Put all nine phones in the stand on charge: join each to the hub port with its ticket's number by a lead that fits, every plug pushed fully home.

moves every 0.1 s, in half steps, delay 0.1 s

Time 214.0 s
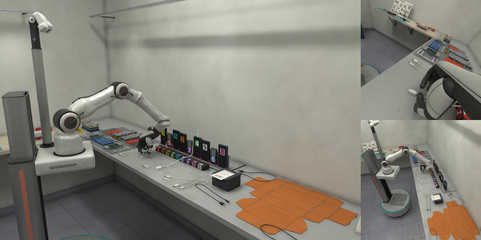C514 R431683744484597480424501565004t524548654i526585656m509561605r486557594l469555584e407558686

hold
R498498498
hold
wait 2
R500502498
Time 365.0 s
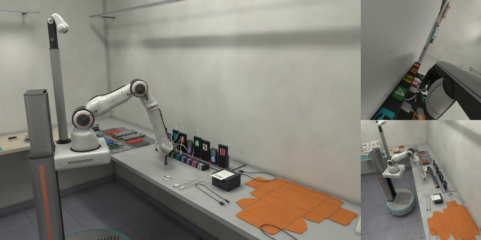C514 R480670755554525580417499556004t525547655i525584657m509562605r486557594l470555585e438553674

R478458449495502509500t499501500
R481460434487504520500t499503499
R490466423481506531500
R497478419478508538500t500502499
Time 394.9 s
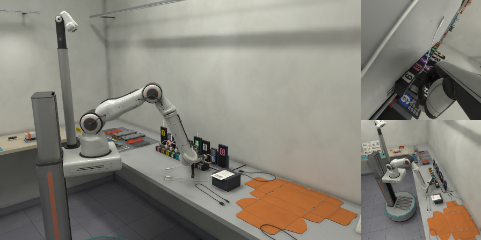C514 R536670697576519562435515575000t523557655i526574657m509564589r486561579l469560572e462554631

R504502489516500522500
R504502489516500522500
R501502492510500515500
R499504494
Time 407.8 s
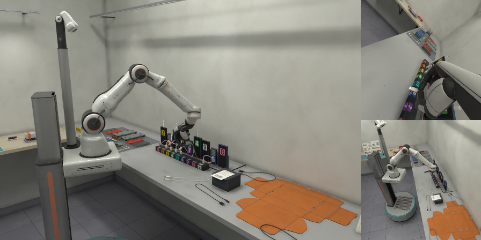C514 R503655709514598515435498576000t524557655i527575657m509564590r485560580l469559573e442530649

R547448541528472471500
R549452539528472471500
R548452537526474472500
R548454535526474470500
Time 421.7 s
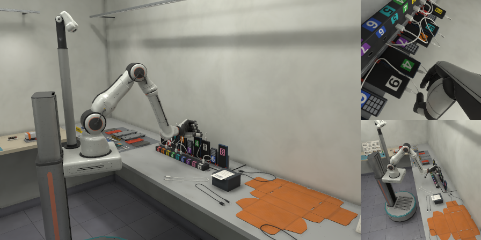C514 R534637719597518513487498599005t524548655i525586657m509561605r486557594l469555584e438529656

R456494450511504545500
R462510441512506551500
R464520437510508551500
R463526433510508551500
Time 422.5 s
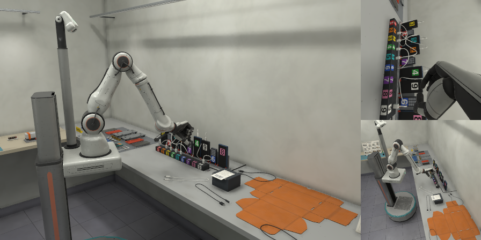C514 R514647693566574511506480598004t524548655i525586657m509561605r486557594l469555584e423513639

R456540416506512548500
R454542414506512548500i499499499
R454544416503510546500
R454546416504510548500
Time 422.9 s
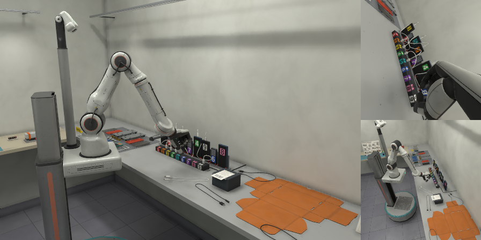C514 R502656676538592511521480596004t524548655i525585657m508562605r486557594l469555584e423513632

R457544418506506548500
R456544416506502548500
R457546422504494548500i501500500
R460548427501488546500
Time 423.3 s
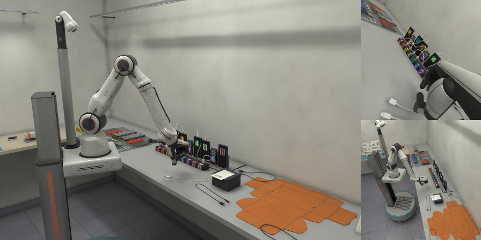C514 R491666659506599516529483594004t524548655i525585657m508562605r486557594l469555584e431517623

R466550441500486540500
R475554457499486531500
R486550474497490519500i499500500
R494536489
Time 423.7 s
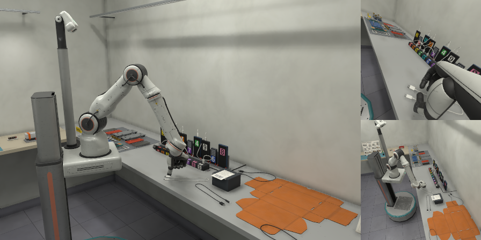C514 R483677648479596516523489597004t524548655i526585657m508562605r486557594l469555584e443528615

R497522496498498500500
R498510500
R498504500
hold
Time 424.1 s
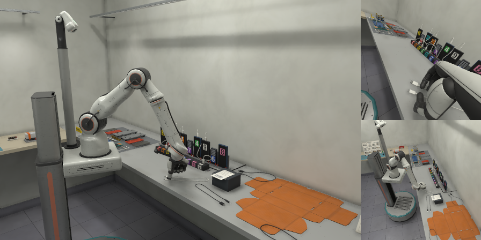C514 R483681647477596515522490597004t524548655i525585657m508562605r486557594l469555584e448533614

R498500500500500500500
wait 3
R498500500
R498506500500496500500
R498510502500494500500
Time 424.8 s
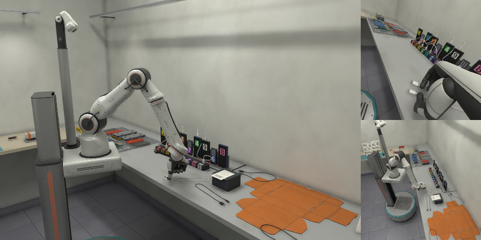C514 R483682648477596515521490597004t524548655i525585657m508562605r486557594l469555584e448533614

R501510504500492500500
R499508504500492500500
R496508503500494500500
R498508502500494500500i501500500
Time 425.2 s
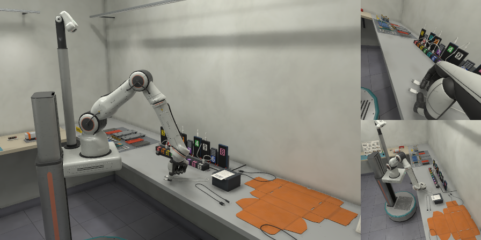C514 R483684648476596514516490598004t524548655i525585657m508562605r486557594l469555584e450536614

R499508504500494500500
R498510502500494500500
R498510500
R498508500i499500500
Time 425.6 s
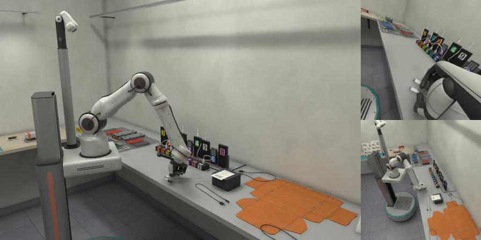C514 R483687649475596513512490599004t524548655i526585657m508562605r486557594l469555584e452538615

R498506500
R498508500
R498508500
R498498500
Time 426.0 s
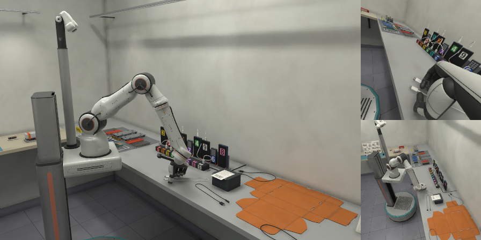C514 R483688649475596513512490599003t525549654i526585657m508562605r486557594l469555584e453539615

hold
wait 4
Rt500503500i500496500
Rt500505500i500495500
Ri500495500
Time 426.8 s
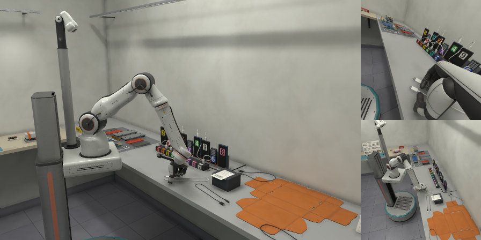C514 R483688649475596513512490599003t524549655i526584657m508562605r486557594l469555584e453539615

Rt500503500i501494500
Rt500503500i501494500
Rt500503500i501494499
Rt500504500
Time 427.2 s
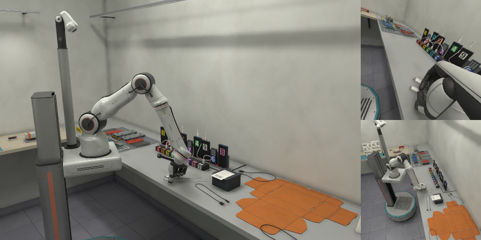C514 R483688649475596513512490599000t524554655i527578657m508561605r486557594l469555584e453539615

Rt500504500
Rt500500499l501500500
Rt500503498i500495498m500500498r500500498l501500499
Rt501506496i501492496m501500495r500500496l501501496
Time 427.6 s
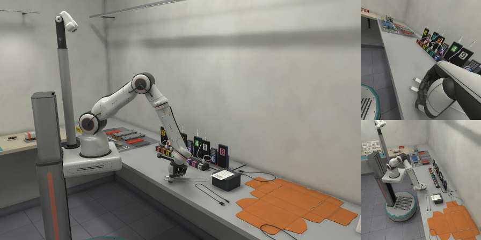C514 R483688649475596513512490599000t524557655i527575657m508561605r486557594l469555584e453539615

Rt501508496i501492495r500500496
Rm500500495r500500496l501501496
R498494498i502492495m500500496r500500496l501501497
R498478498i502491495m500500496r500500496l501501497
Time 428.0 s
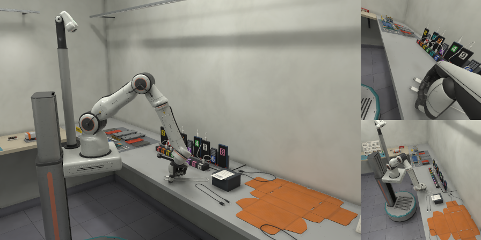C514 R483688649475596513512490599000t524556654i526575657m509562599r486557590l470556580e453539615

R498458500m500500496r500501496l500501497
R498430500504498497500m500500496r500501496l500501497
R496408499507496495500t501509496m500500496r500501496l500501497
R496388499511494490500m500501496r500501496l500501497
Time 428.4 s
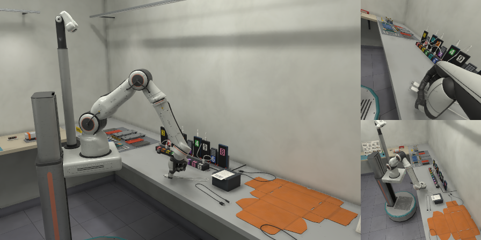C514 R483679649476596514511489599000t524556655i527574657m509562594r486558584l470558576e448533616

R496372499512490486500
R494362499513488482500m500502498r499502498
R494360499513484480500
R492362499513482478500
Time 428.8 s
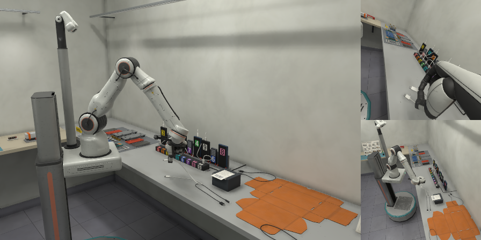C514 R483653649486597520503480598000t524556655i527575657m509563590r486559581l469559573e431518617

R494364499512480476500r500502499
R494364499510478474500
R494368499508476472500
R496370499506474471500
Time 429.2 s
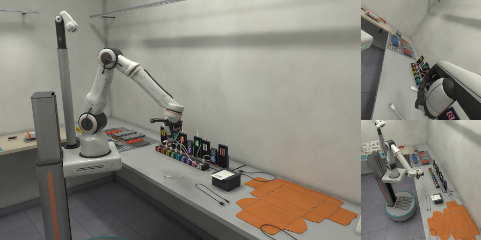C514 R483623649503596526485474595000t524556655i527575657m509564589r486561580l469559573e410508620

R501372492503472469500
R508374485501472469500
R516380475499472470500
R529388465497472470500
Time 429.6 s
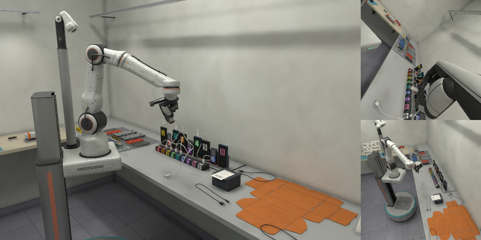C514 R484595647521593530460480590000t524556655i527575657m509564589r486561580l469559573e395504624

R538396456495472470500
R540418455494476477500
R538436460493480481500
R531458467494486487500
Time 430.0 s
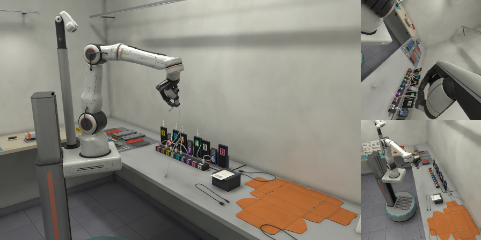C514 R491573639534588533441493580000t524556655i527575657m509564589r486561580l469559573e395504623

R521472477496492490500
R510486488
R504496497500498498500
hold
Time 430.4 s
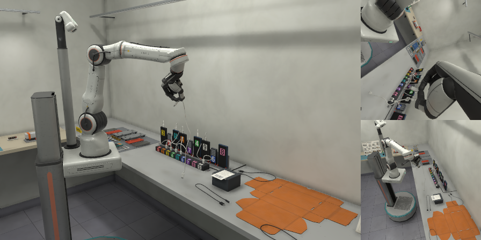C514 R496566634538586533435500576000t524556655i527575657m509564589r486561580l469559573e399504622

hold
R498498500
hold
hold
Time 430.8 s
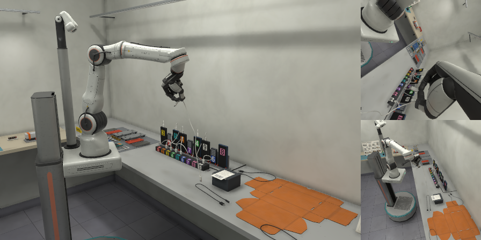C514 R497566634538586533434500576000t524556655i527575657m509564589r486561580l469559573e399505622

R505514505502502500500
R512532514506504501500
R524550525512504502500
R536562535514504500500
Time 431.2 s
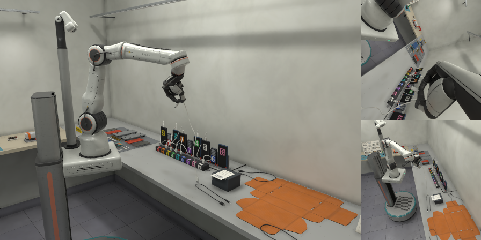C514 R498570635538586534436498577000t524556655i527575657m509564589r486561580l469559573e400505622

R549574551514504496500
R559578564513504492500
R564574575510504488500
R569568580507502483500
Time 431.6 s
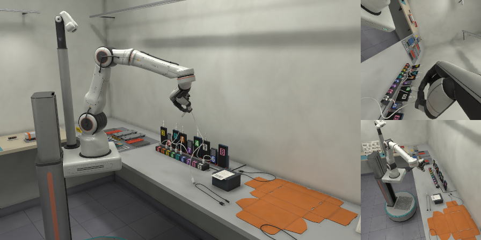C514 R509585646540581542438491578000t524556655i527575657m509564589r486561580l469559573e410507620

R570562584505500479500
R573560588503500479500
R571556588501498478500
R569556590498498476500
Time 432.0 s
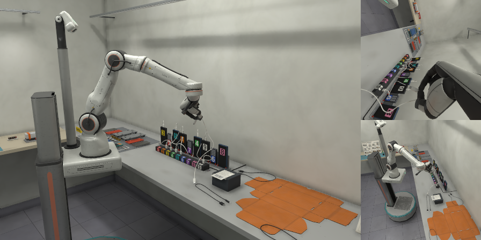C514 R525600665549575545437495577000t524556655i527575657m509564589r486561580l469559573e421512623

R567560589498498476500
R565564589496498476500
R564568585494498475500
R563572581494498475500
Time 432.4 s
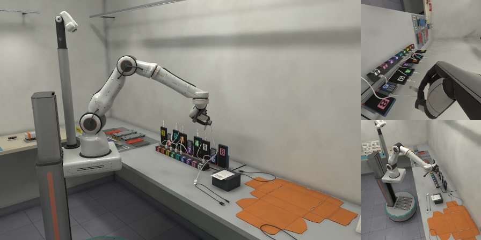C514 R541613684559567544435507576000t524556655i527575657m509564589r486561580l469559573e433519629

R567574562492498477500
R569570540493500481500
R564554506498500488500
R555538479499500494500
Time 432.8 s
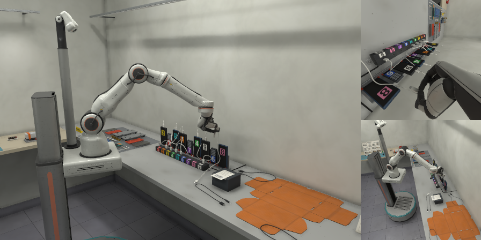C514 R556629698568560541436521574000t524556655i527575657m509564589r486561580l469559573e445530636

R538518470
R519506479
R508502489
R505500495
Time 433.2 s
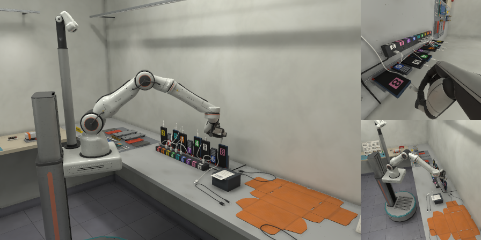C514 R565635694569559542436523573000t524556655i527575657m509564589r486561580l469559573e452537635

R502500498500500498500
hold
hold
hold
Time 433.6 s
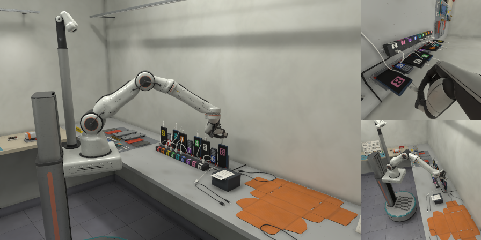C514 R566636693570559542436524573000t524556655i527575657m509564589r486561580l469559573e453538635

hold
hold
hold
R502502502
